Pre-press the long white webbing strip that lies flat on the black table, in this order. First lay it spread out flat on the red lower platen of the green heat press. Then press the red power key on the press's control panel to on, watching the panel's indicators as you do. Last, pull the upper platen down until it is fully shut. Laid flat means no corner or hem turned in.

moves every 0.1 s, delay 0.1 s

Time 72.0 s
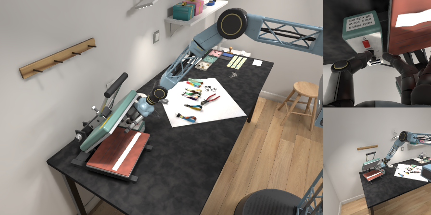C537 R460718503443582508455477414025t500475676i530625657m500523678r470625657e573572483

hold
hold
hold
R500500500
R500502500500501500500
R501504500
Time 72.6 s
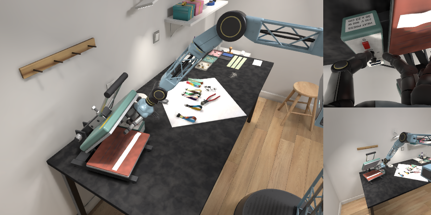C537 R459720503443582508455477413025t500475676i530625657m500523678r470625657e572574483

R500505499
R500504500
R500504500
R501505500
R501505500
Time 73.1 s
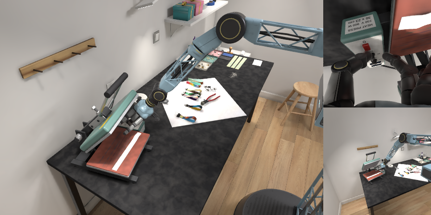C537 R459722503443582509455477414024t500475676i530625657m500523678r470625657e572576482

R501505499t500499500
R500500500
hold
Rt500498500
hold
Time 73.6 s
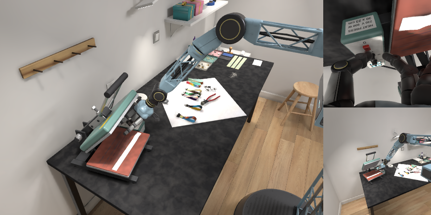C537 R459722503443582509455478414024t500476676i530625657m500523678r470625657e572576482

hold
Rt500499501
hold
R501496499
R503490499
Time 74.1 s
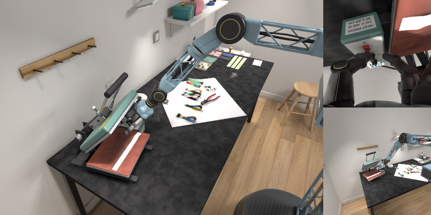C537 R459722503443582509455477414025t500475676i530625657m500523678r470625657e572576483

R507483497
R513477496
R521476493
R527475492
R522482493
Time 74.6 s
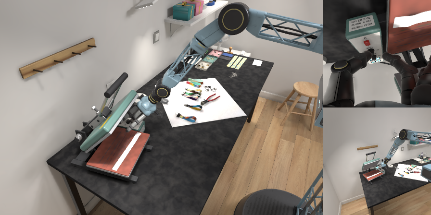C537 R466713501442581509455477414026t500474676i530625657m500523678r470625657e574560481

R511491497
hold
hold
hold
R514491497499502500500t500498499m500502500
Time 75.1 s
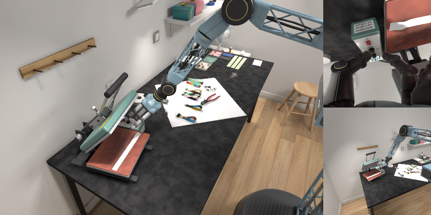C537 R470709499443582509455477414026t500474676i530625657m500523678r470625657e574556480

R527482494497505500500t500495499m500506500
R539472491496507500500t500491500m500509500
R544469490495509500500t500489500m500511500
R546468490495509500500t500488500m500512500
R545467489495510500500t500488500m500512500
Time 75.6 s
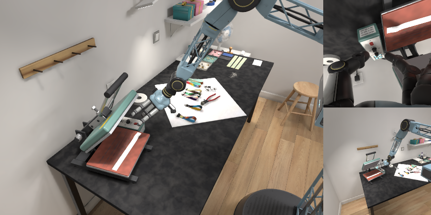C537 R484700496443582510447473419041t500467676i530625657m500531678r470625657e578541478

R542463487494511500500t500489500m500510500
R536458484493512500500t500493500
R526454482492513500500
R517450480492514500500
R506448478491514500500
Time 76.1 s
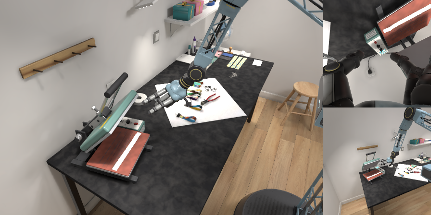C537 R503680489444582512433464435066t500454676i530625657m500544678r470625657e588517472

R496447477491514500500
R488448477491515500500
R483448477492515500500
R481448476492514500500
R481449477492514500500
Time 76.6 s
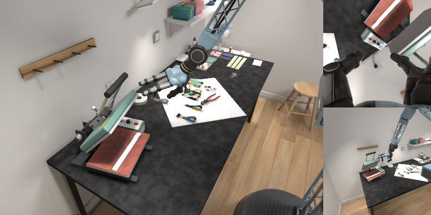C537 R500651477447583514419455462067t500454676i530625657m500544678r470625657e600494452

R482450478492514501500
R482451477492513501500
R482451477492513500500
R481450478492514500500
R479451478492515501500
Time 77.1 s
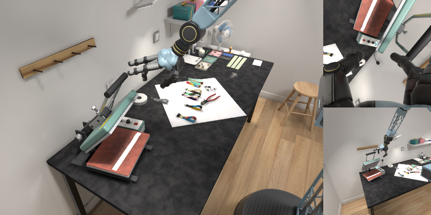C537 R492629467449585514414450487067t500454676i530625657m500544678r470625657e606487435

R475454478492515501500
R466469479493514500500
R455487481493513500500
R451507485495510500500
R454517490496507501500
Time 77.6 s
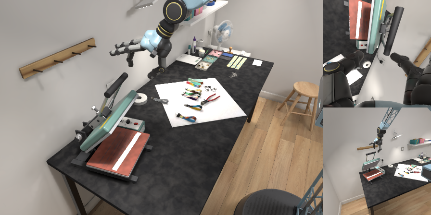C537 R477610456452586515415450516067t500454676i530625657m500545678r470625657e604489417

R464518494498505501500
R472514496498504501500
R483509497
hold
hold
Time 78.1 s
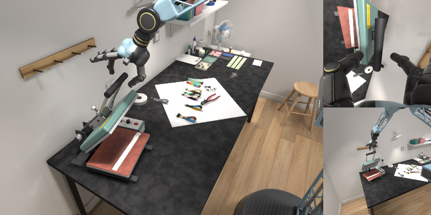C537 R459618452453587515417451526067t500454676i530625657m500545678r470625657e591503413

hold
R500500501500500501500
hold
hold
R496508502t500503500m500497500
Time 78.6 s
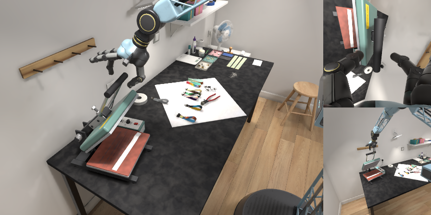C537 R459618453452587515417450526067t500454676i530625657m500545678r470625657e591503413

R490518504t500505500m500495500
R486526505
R486526505t500505500m500495500
R490520503t500505500m500495500
R493514503t500505500m500495500
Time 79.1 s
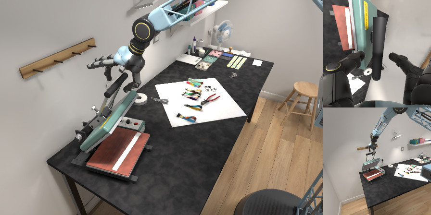C537 R455626454453587515417450526058t500458676i530625657m500540678r470625657e585509415

R495509502t500505500m500495500
R497505501t500505500m500495500
R499502500t500505500m500495500
Rt500505500m500495500
Rt500505500m500495500
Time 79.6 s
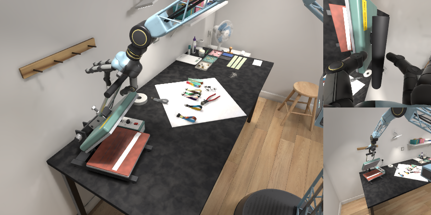C537 R452631455452587515417450526044t500465676i530625657m500533678r470625657e582513416

Rt500505500m500495500
Rt500505500m500495500
R501500500t500505500m500495500
R503502499500500501500t500505500m500495500
R506505498501500502500t500505500m500495500
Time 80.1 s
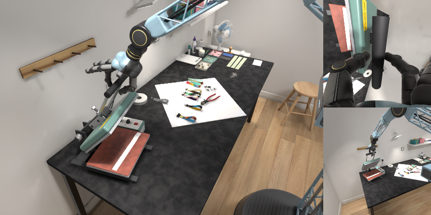C537 R452631455452587515417450526029t500472676i530625657m500525678r470625657e582513416

R512509497502500504500t500505500m500495500
R517513495502500507500t500505500m500495500
R524520493502501509500t500505500m500499500
R531528491503501511500t500505500m500496499
R535534489504500512500t500505500
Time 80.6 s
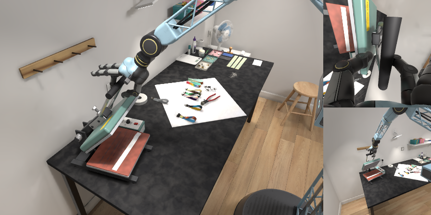C537 R460638453443581518423441525024t500479676i530625657m500527680r470625657e586508416

R536537489505500514500t500505500m500495498
R534541490505500514500t500505500m500495498
R533543490505500514500t500505500
R531544490504500514500t500505500m500496499
R528545491504500515500t500505500m500496499
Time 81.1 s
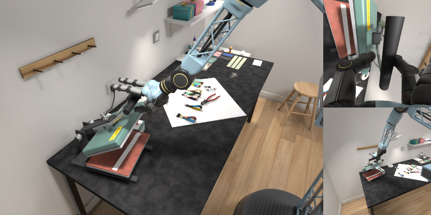C537 R475656448426563524440423519019t500486676i530625657m500529679r470625657e582512422

R525545492504500515500t500501500
R522545493505500514500t500502499i500498502m500490497r500499501
R519543494504500513500t500505497i500495505m500483495r500495504
R516540495504500512500t500509495i500493506m500478492r500491507
R514536496503500511500i500492506r500492507
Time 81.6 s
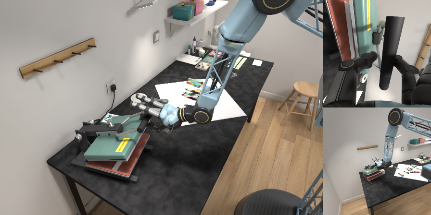C537 R485677445414543528459410513009t500491674i530622659m500524678r470622660e570536419

R512532496503500510500t500507497i500492506m500484494r500492506
R510527496503500508500i500492506m500488496r500492506
R509523497503500507500t500501500i500492505m500492497r500492506
R507520497502500506500t500495503i500492505m500501501r500492505
R507518498501500506500t500498502i500492505m500496499r500495503
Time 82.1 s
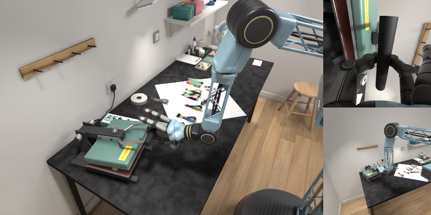C537 R489689444410531529470405509000t500496672i530611668m500516676r470611668e564552416

R506515498501499505500t500503499i500492505m500489496r500499500
R505514499501499504500t500506498i500492504m500485494r500497501
R504512499501500504500t500507497m500485494r500495502
R502507499501500504500t500511496i500496502m500492497r500493504
R501501499501500504500t500515494i500496502m500492497r500493504
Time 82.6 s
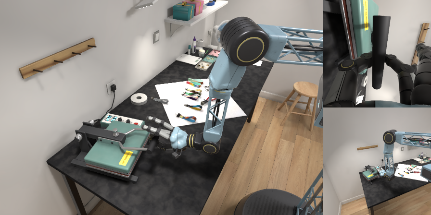C537 R491699443407523530478403507000t500488676i530598674m500510675r470602673e562567415

R502504499501500502500r500493503
Rm500491496r500496501
Rt500512495m500489495r500498501
R502500500500500500500m500487495r500499500
hold
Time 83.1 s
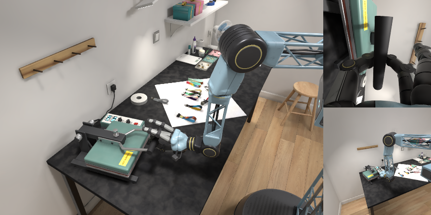C537 R491699443407520530481402506000t500492675i530595676m500512675r470596676e561569414

hold
Rt500505498m500494497r500501500
Rt500500499m500499500
R501501499t500499500m500501500
hold
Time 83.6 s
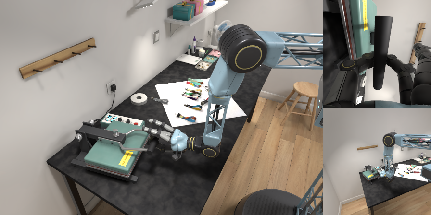C537 R491699443407520530481402506000t500491676i530595676m500512676r470595676e561570414

R501501500t500499500m500501500
R501500500
Rt500494500i500502499m500505500r500502499
Rt500488500i500515492m500512501r500515492
Rt500484500i500519489m500518501r500517491
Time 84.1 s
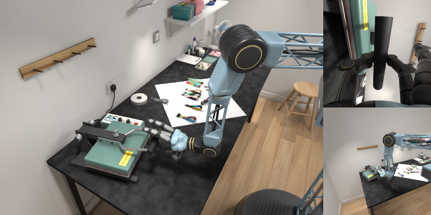C537 R491700443407520530481402506005t500488676i530596676m500516676r470596676e561569414

Rt500483500i500522486m500516501r500520487
Rt500485500i500516489m500513501r500515489
Rt500486500i500511492m500511501r500512490
Rt500487500i500505495m500511500
Rt500487500m500512500r500504496
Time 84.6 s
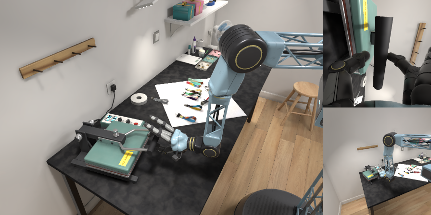C537 R491700443407520530481402506045t500468676i530622660m500536678r470620661e561570414

Rt500487500i500502498m500512500r500502498
Rt500487500m500512500
Rt500488500m500511500
Rm500507500r500501500
Rm500503500
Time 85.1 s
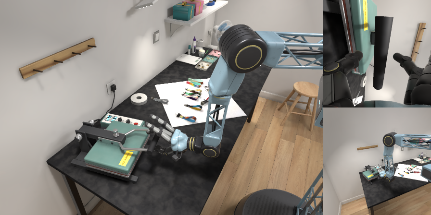C537 R491700443407520530481402506083t500449676i530625657m500555678r470624657e561570414

Rm500499500
Rm500498500
Rt500499500m500497500
R501500500
Rm500498500
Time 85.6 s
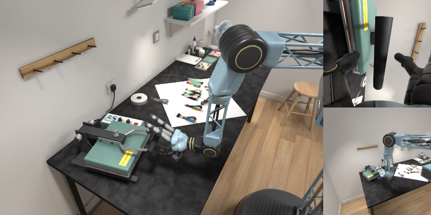C537 R491700443407520530481402506086t500445676i530624657m500555678r470625657e561570414

R502500500
hold
R501499500
hold
R501499500
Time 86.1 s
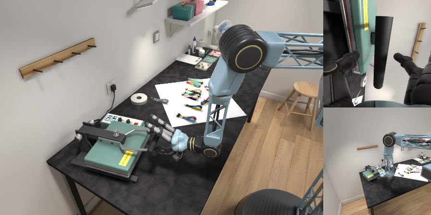C537 R491700443407520530481402506085t500445676i530624657m500553678r470625657e561569414

R502500500
R503500499
R504499499
R507498498
R512497496
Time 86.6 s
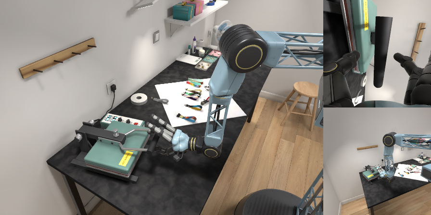C537 R493699442407520530481402506085t500445676i530624657m500553678r470625657e562569414

R520495494
R528492491
R534490490
R537487488
R535486489
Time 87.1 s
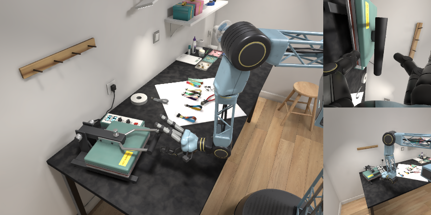C537 R506696438407521530480402506085t500445676i530624657m500553678r470625657e563565410

R532486490
R525489493
R516492495
R509496497
hold
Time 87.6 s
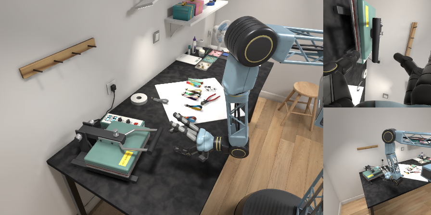C537 R518690434407521530480402506085t500445676i530624657m500553678r470625657e564561408

hold
hold
hold
hold
hold
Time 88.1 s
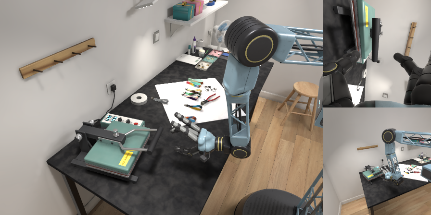C537 R519690434407520530481402506085t500445676i530624657m500553678r470625657e564561408

hold
hold
hold
hold
hold
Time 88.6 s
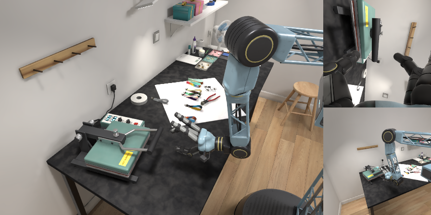C537 R519690434407520530481402506085t500445676i530624657m500553678r470625657e564561408

hold
hold
hold
hold
hold
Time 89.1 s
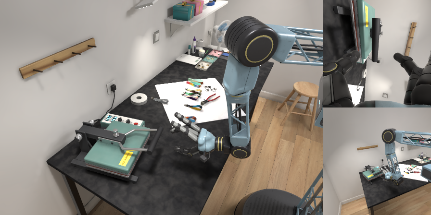C537 R519690434407520530481402506085t500445676i530624657m500553678r470625657e564561408

done
